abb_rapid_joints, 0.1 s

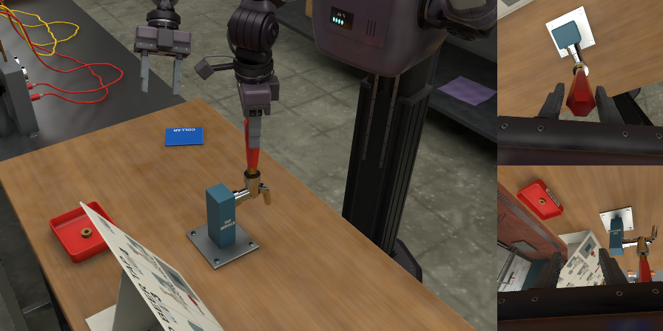R joints 124 67 -117 118 -51 6 83, 537 -191 266, 47 40 -78, -82 53 -22, 52. L joints 125 12 -118 90 -71 34 126, 502 40 247, 0 0 -100, -62 -78 0, 44. Torso joints 742. Base. Camera 1106 616 812, -57 -55 -61, -70 71 0
T_ROB_R: MoveAbsJ [124.5,67.1,-116.9,117.7,-50.5,6.1,83.2], vmax, fine, tool0;
T_ROB_R: g_MoveTo 51.9;
T_ROB_L: MoveAbsJ [124.9,12.3,-117.5,89.5,-71.3,33.9,125.9], vmax, fine, tool0;
T_ROB_L: g_MoveTo 43.6;
Set_torso [742.4];
Set_base [0.0,0.0,0.0];

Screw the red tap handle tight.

T_ROB_R: MoveAbsJ [124.4,67.1,-117.0,117.7,-50.4,6.0,83.1], vmax, fine, tool0;
T_ROB_L: MoveAbsJ [124.7,12.3,-117.5,89.6,-71.3,33.8,141.4], vmax, fine, tool0;
T_ROB_L: g_MoveTo 3.6;
Set_torso [743.3];
